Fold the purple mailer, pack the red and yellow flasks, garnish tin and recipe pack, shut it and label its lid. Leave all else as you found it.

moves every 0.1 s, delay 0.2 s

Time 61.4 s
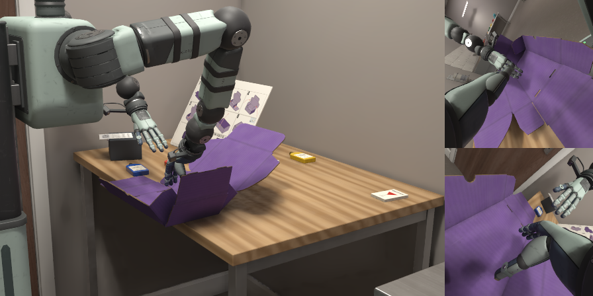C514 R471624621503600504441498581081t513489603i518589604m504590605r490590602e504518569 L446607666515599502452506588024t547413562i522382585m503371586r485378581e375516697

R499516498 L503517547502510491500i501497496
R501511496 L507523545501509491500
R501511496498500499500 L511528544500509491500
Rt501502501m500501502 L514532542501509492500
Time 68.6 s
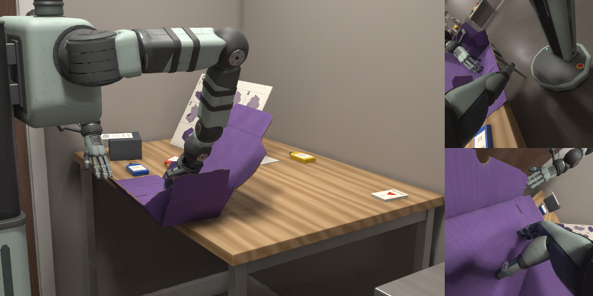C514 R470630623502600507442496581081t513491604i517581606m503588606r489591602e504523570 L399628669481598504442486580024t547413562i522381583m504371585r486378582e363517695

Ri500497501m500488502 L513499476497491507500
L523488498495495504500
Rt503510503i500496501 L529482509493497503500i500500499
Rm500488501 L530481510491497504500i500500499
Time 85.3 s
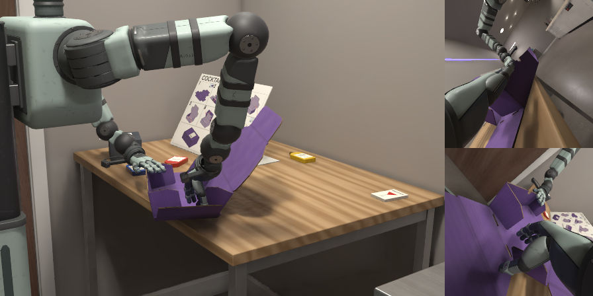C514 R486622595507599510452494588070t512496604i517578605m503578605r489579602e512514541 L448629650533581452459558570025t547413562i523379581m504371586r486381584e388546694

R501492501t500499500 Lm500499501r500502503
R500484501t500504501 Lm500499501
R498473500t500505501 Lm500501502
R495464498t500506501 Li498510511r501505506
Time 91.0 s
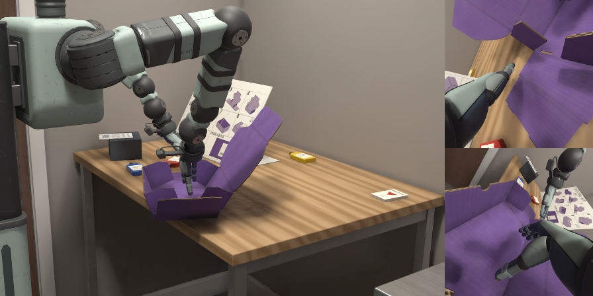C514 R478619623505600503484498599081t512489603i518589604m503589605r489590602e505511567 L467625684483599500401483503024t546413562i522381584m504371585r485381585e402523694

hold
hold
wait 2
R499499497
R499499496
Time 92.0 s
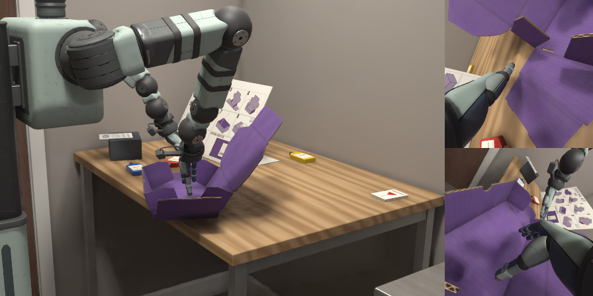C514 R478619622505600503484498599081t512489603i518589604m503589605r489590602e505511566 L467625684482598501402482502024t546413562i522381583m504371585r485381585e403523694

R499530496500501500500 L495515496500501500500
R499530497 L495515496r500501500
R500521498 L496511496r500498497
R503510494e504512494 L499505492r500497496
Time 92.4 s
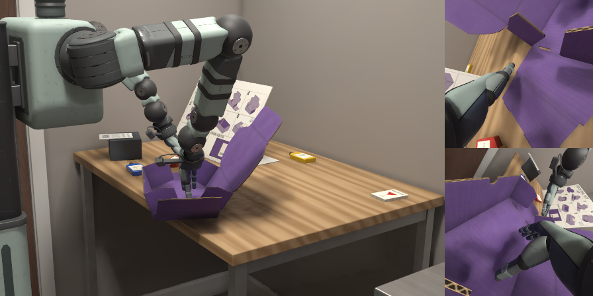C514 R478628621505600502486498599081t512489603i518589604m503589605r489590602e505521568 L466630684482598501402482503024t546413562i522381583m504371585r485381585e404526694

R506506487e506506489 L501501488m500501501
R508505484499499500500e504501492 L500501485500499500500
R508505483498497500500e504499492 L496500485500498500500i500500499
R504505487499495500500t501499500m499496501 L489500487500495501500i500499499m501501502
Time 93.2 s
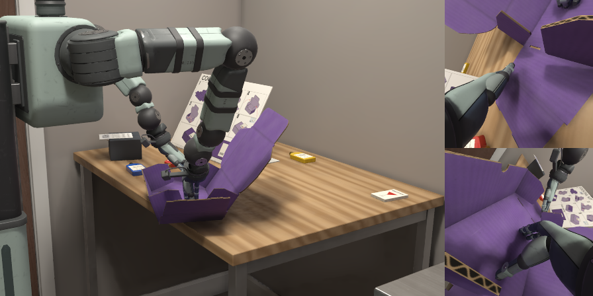C514 R480630616504600504477497597081t513490604i518589604m502592604r489590602e508522563 L461632675483599500402483495025t546413562i522380583m504370584r485380584e400528695

R497505493498490500500t500498499m502494501 L478500491500492501500i500498497
R497505494498490500500 L477501490500492501500i501498496m500503503r499498496
R496505494499490500500 L477501489500491501500i501498496r499498496
R496505494498490500500t498500500m502494502 L477500488500491501500i500498496r499498496
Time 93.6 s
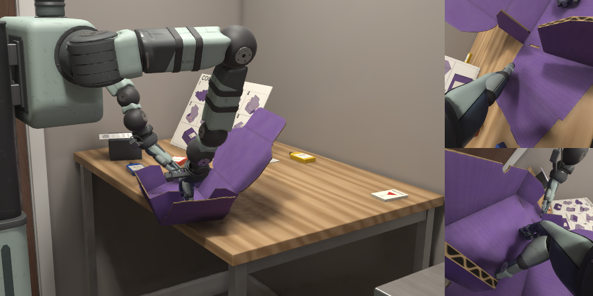C514 R479630614504600505464497593081t514489603i518589604m502591605r489590602e507521564 L451631671483599498403483483025t546413562i522381584m505369584r486380584e395528696

R496505494498490499500t497501500 L478500488500491501500i500498495m498504505r499498496
R497505494498490499500m503495502 L480501488500492501500i500500499r500500499
R496505494498491500500t497502500 L482501488500493500500i500500499m498505506r500501500
R495505494498492500500t497502500m504494502 L484501489499493500500
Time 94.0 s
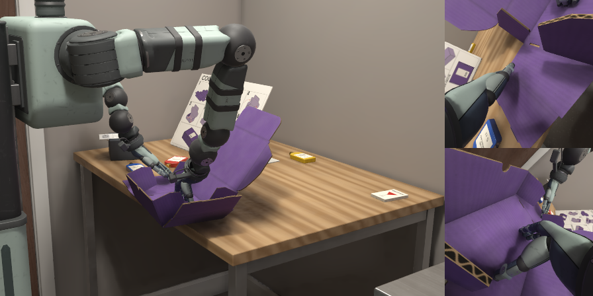C514 R477630613504600506451496587081t514488603i518589604m501590605r489590602e507520565 L442631666483599495406483470026t546413562i523380582m504369583r485379583e390529697

R495505494498492500500t497502500m504494502 L485501491499494501500r500498497e494506499
Rt497503501 L491501494m499505505
R499503496t497504501 L497500498m499505506r500497496
R499494496t498505501 L502490501m499505506r500497496
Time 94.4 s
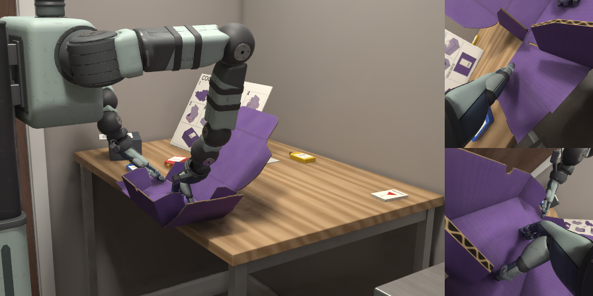C514 R476630613502600507443496582081t513488602i518589604m503590605r489590602e506520566 L436631662485599494409483462025t546413562i523380581m504370584r486381585e387531697

R499486496t499505501m503494501 L505481503m499505506
R499487499t501500501m500499500 L505484502m500501501
R499494499t502497500m498504499 Lm501498497
Rm498505499 L500498499m501497496
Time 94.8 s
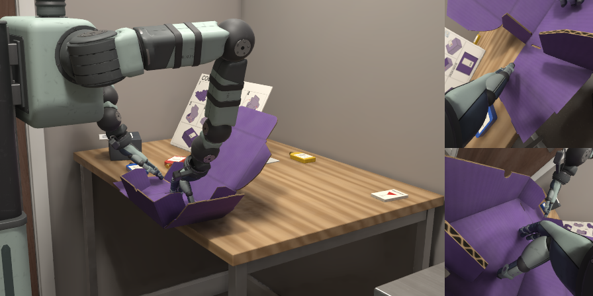C514 R475627612503600505442497581081t511493603i518589604m506585607r489590602e506516566 L437626663484598493409483462023t546413562i523380581m503375590r486380585e386527697

hold
R500496499t500505501i500498500m499500499r500499500 L499501499
R500478499t500509501i500495501m499495499r500495500 L491506498500505500500
R502459498499501500500t500512501i500493501m500492500r500492500 L484511497500509500500
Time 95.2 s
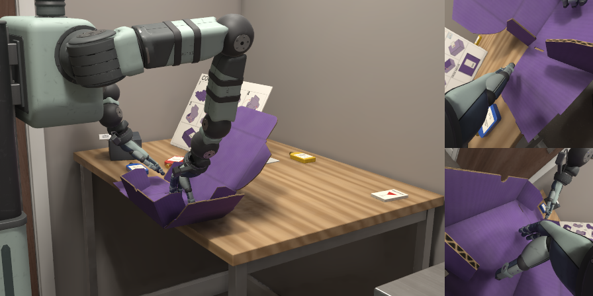C514 R475626612503600505442498581081t513490603i518589604m504589606r489590602e506515566 L437626663484598493409482462024t546413562i523380581m504372586r486380584e387527697

R508455490497503504500t500511500i500491500m500490500r500490500 L486512497501506500500
R517460482496506509500t500511500i500490500m500489500r500490500 L493511498501502500500
R527470475495508512500t500511500i500490500m500489500r500489500e505480461 L499506498
R533478472494508512500t500511500i500490500m500489500r500489500e506489460
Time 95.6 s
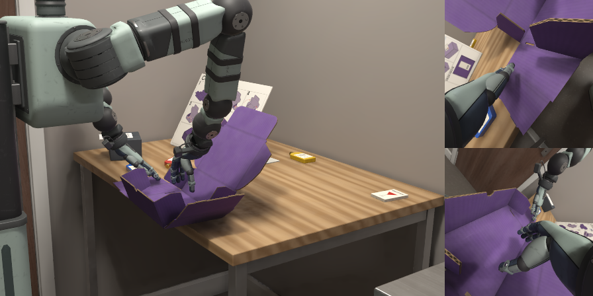C514 R478610609499600502444498583062t513504605i517579605m504579605r489580603e505498557 L432630662483598495406482470025t546413562i523380581m504372586r486380584e382530697

R536488475495506511500t500506500i500489500m500489500r500489500e506500469 L500501499
R534496481497503509500t500504500i500490500m500493500r500490500
R520500490498501505500t500503500i500495500m500495500r500495500 Lm501501502
R506500497t500503500i500497500m500496500r500497500
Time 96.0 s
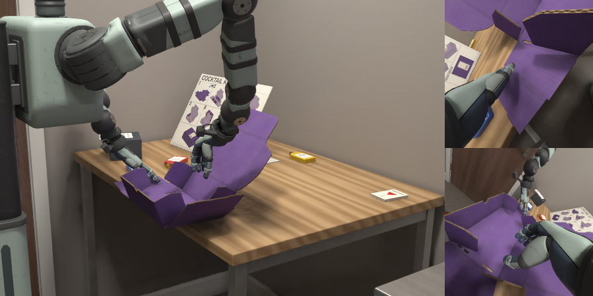C514 R492602598482598496454495589038t513515605i517566605m504565605r489566603e507497543 L432631662483599496406483470025t546413562i523380581m503370584r486380584e381531697

Rt500509498i500495499 Lm501502503
Rt500501500i500499500m500499500
Lm501503503
Lm501503504
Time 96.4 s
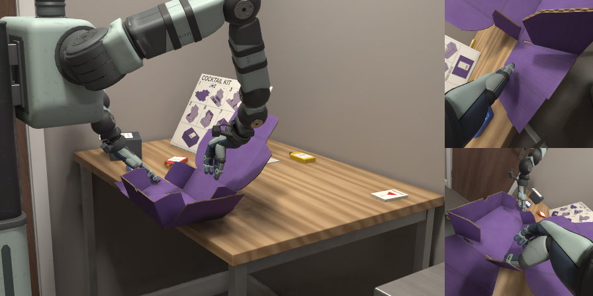C514 R495602597479598495454495589027t513521604i517559605m504561605r489562603e508497542 L432631662484599496406483470025t546413562i523380581m504370584r486380584e381531697

Lm501503503
R499500500
Lm501505505
Lm501505505
Lm501501500r499497497
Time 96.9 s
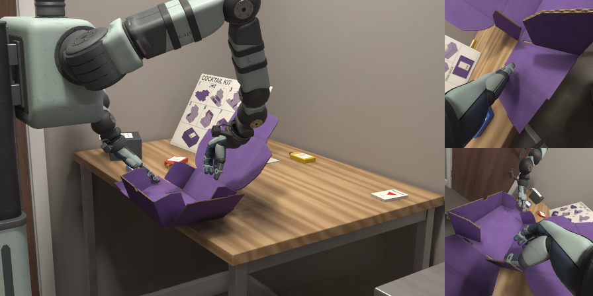C514 R495602597479598495454495589030t513518605i517561605m504561605r489561603e508497542 L432631662484599496406484469025t546413562i523380581m504372587r486380584e381531697

hold
R502503496 L497503499m501500499
R507511490 L498505499m501501499
R508517489 L498505499m501501499
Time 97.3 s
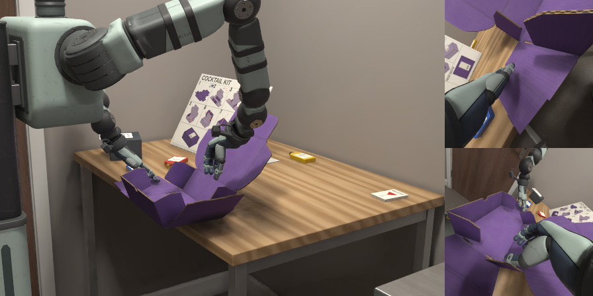C514 R496602596479598495454495589030t513518605i517561605m504561605r489561603e508498542 L432631662484599496406484469025t546413562i523380581m504372587r485377581e381531697

R504520494 Lm500502500r500501500
R501522499 L498504499m501505503
R500522500 Lm501503500r500501501
R500516500 Lm501500498
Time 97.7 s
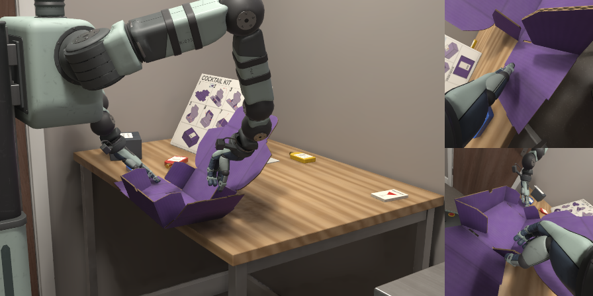C514 R498611593479598495454495589030t513518605i517561605m504561605r489561603e510505543 L432632662485599496406484469025t546413562i523380581m504370584r485378581e381532697

R499507499 Lm500502502
hold
R499499499 Lm500503505
hold
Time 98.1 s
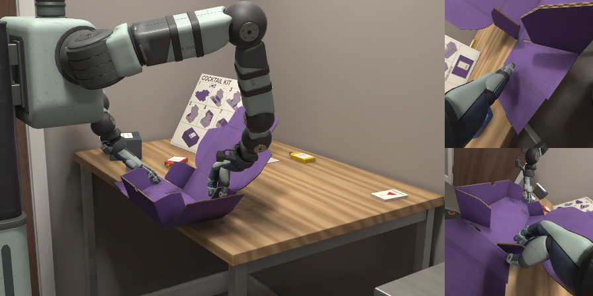C514 R498616593479598495454495589030t513518605i517561605m504561605r489561603e511509544 L432632662484599496406484469026t546413562i523380581m504370581r485378582e381532697

Lm501504505
R499500501t500502500i500499500m500499500r500497500 Lm501504506
R495500509t500505500i500495500m500495500r500494500 L499503499m501504506
R491501517r500494500 L499505499
R490501521t500505500i500495500m500495500r500494499 Lm501506506
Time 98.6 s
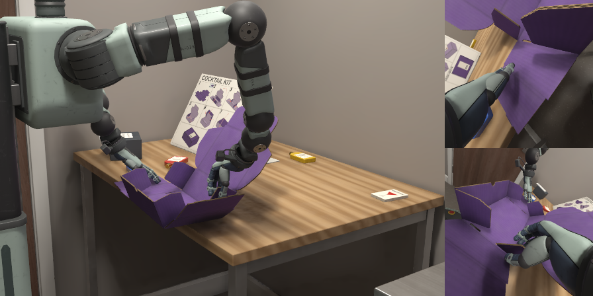C514 R498615594479598495454495589029t513519605i517560605m504560605r489560603e511509545 L432632662484599496406484469026t546413562i523380581m504369583r485378582e381532697

R491501520t500505500i500495500m500495500r500494499 Lm501504505
R497500508i500495500m500495500r500494500 Lm501506507
R502499494t500505500i500495500m500495500r500495500
R505498487t500505500i500495500m500495500r500495500 Lm501507508
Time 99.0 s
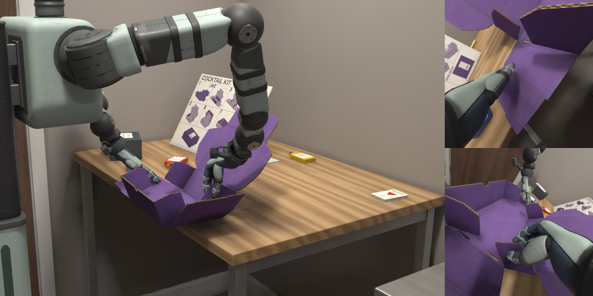C514 R494616602479598495454495589016t513525605i517554605m504554605r489552602e510510550 L432632662485599496406485469026t546413562i523380581m503369582r485378582e381532697

R505498486t500505500i500495500m500495500r500495500 Lm501505506
R503499491t500505500i500495500m500495500r500495500 Lm501506507
R500500496501500500500t500505500i500494500m500495500r500496500
R493503496503500495500t500502500r500499500 Lm502506507
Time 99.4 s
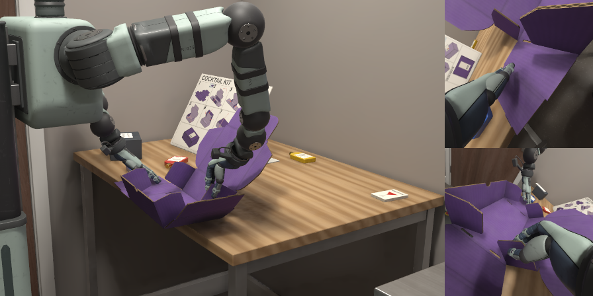C514 R496615597479598495454495589005t513530605i517547606m504547605r489546602e511509547 L433632662486599496406485469026t546413562i523380581m503369583r485378582e381532697

R487506493505500489500t501509497i500496498m500499499r501497499 Lm502506508
R485508491507500487500t502518492i499493495m500497497r501496498
R485509491507500487500t503523489i499490494m500495497 Lm502508509
R486510492506500488500t502521490m500495497 Lm501507508
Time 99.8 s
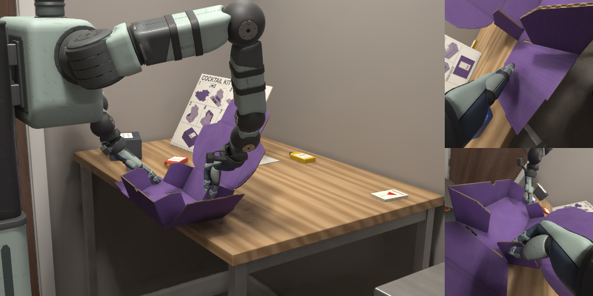C514 R493617596490599501454495588000t513532605i518544606m504545605r489544603e511508546 L432632662486599496406485469026t546413562i523380581m504368583r485378582e381532697

R488511492505500490500i500487495m501494498 Lm501507508
R492508495503500495500 Lm501507508
Lm501508509
hold
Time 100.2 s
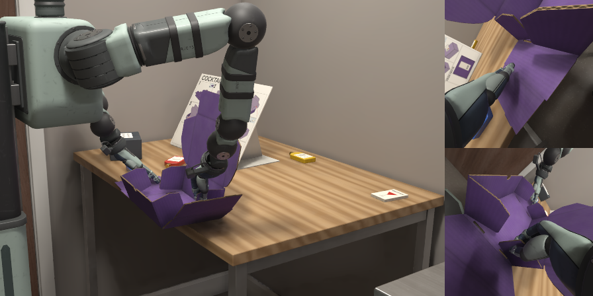C514 R488621593506599509453495588000t513534604i519545605m504545605r489544602e511511544 L433632662486599496406485469026t546413562i523380581m504369583r485379582e381532697

Lm501509509
L497502499
R497501497500501500500 L497494499498501503500m500510510
R494501496500502500500 L497486499498502502500m500511511
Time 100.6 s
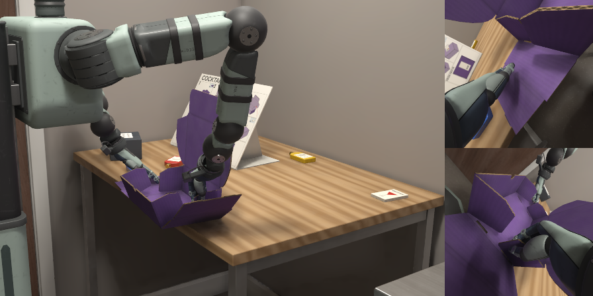C514 R487621593507599510453494588000t513534604i520544605m504544605r489544602e512511544 L433632662486599496406485469026t546413562i523380581m504370584r485379582e381532697

L496484498497506499500m500509508e478492500
R497500498 L496486498496511495500m499499499
L498489499496514491500m499493493
L499492498496515490500m499492492
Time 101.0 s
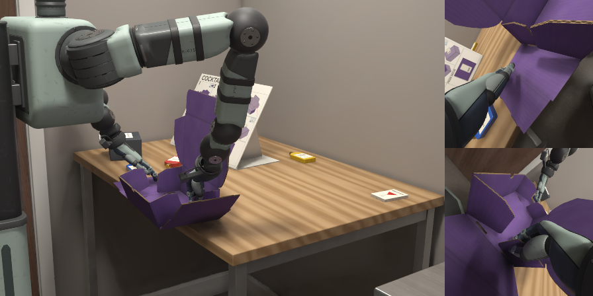C514 R486622592507599510454494589000t513534604i520544605m504544605r489544602e512512544 L432627661487599494404486476020t546413562i523380581m504380594r485379582e372529697

L500493498495516490500m500495496
L501494498495516490500m500498498
L502496498496515490500
L501497498496515490500m500499498
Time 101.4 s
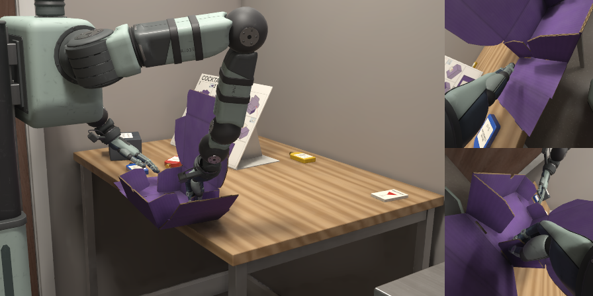C514 R486622592507599510454495589000t514534604i520544605m504544605r489543602e512512544 L432623660501599488400502503025t546413562i523380581m504371586r485379582e360529694

L500498498496515490500m500498497
Rt502521490i497487493 L500498499496515490500m500498497
L499499499496515490500m500498497
L500500499496515490500
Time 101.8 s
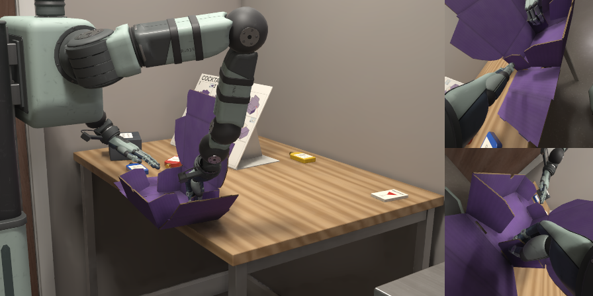C514 R486622592507599510454495589000t514534604i520544605m504544605r489543602e512512544 L433622660511598481404516523024t546413562i523380581m504373588r485379582e357530693

L499500499496515490500
L498500499496516490500
L499500498496516490500
Rt502523490i494487494m499497498 L500499497497515490500
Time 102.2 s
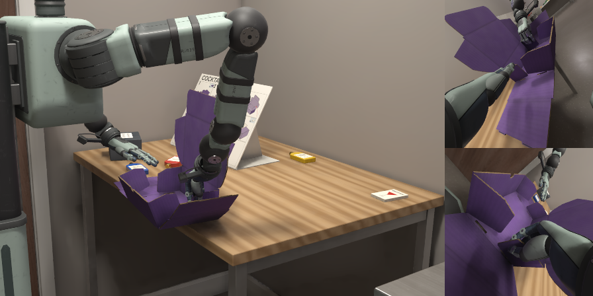C514 R486622592507599510454495589000t515533604i523542604m504543604r490543602e512512544 L433622660521593471415532543024t546413562i523380581m504373589r485379582e361531695

L502497494497515490500
L504496489497516490500
Rt503521490i502488495m501495497r501497498 L509493483498516490500
L513492477499515490500
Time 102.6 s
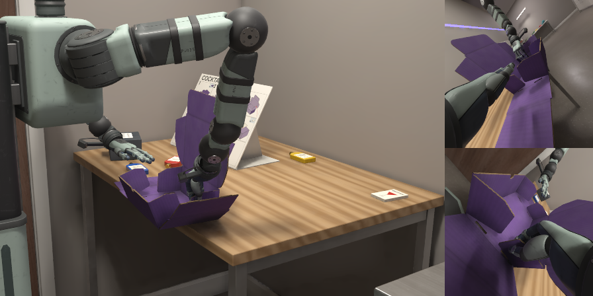C514 R486622592507599510454495589000t513535604i514545605m503544605r490543602e512512544 L434621658527588461434546559024t546413562i523380581m504373589r485379582e369533696

L518501471499513492500e529512501
Ri498485493m500495498r500499500 L519510470499510495500e533517499
L512514480500505497500e524518497
L505514493e512514497
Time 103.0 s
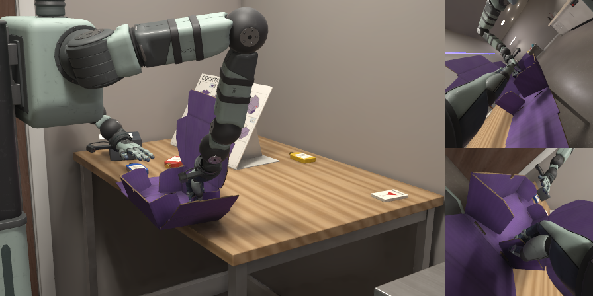C514 R486622592507599510454495589000t514534604i520545606m504544604r490543601e512512544 L440621647529583453455555570024t546413562i523380581m504373589r485379582e382537696

Rt502520491i501486494r500498499 L502512500e508512497
L505509503500500500500e507508498
L509507505m500498497
Ri495485492 L512506505
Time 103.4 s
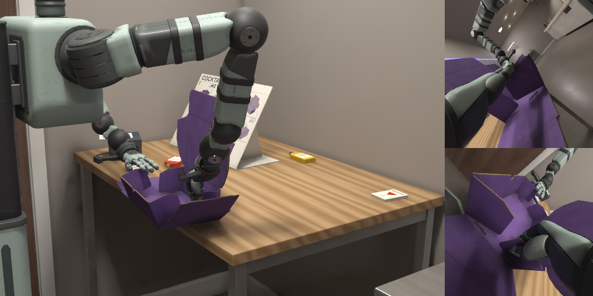C514 R486622592507599510454495589000t514534604i519545606m504544605r490543602e512512544 L443626644529583452458556571024t547413562i523380581m504373588r485379582e386542695

R499500499 L510507504i500501501m500497496
L506509503m500497497
L502507501t499500500
L500503500t500500501m500498497
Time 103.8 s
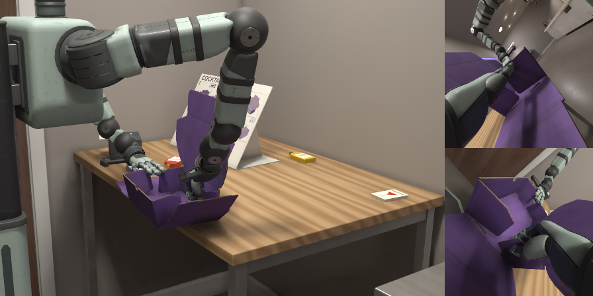C514 R486622592507599510454494589000t515534604i520544605m504543604r490543601e512512544 L448630647529583452458556571024t547413562i522380581m504373588r485379582e389546694

Li501501502m500498498
Lm500500499
Rt500516493i497489495m500497498r500499500 L499502499m500501500
Rt500506498i499496498m500499499 L498505499t500500499m500501501
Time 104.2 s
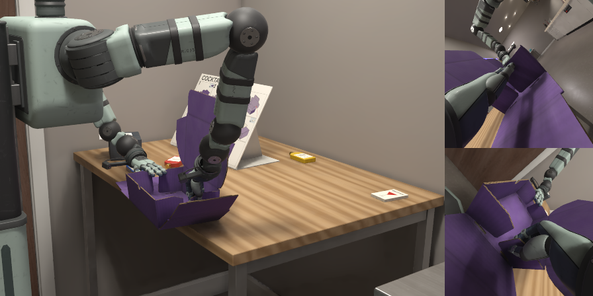C514 R486622592507599510454495589000t515534604i519544605m504543604r490543601e512512544 L448630647529583452458557571026t547413563i522378580m504370585r486377580e390547694

Rt500499500i501500500m500501500r500501500 L497508498i502502503r498502503
Ri501500500 Li503503504r498503504
R500499499t500499500i501500500r500501500 Lr497505505
R499494499500501500500t500499500i500501500m500501500r500501500 L496506499i504506507r497506506
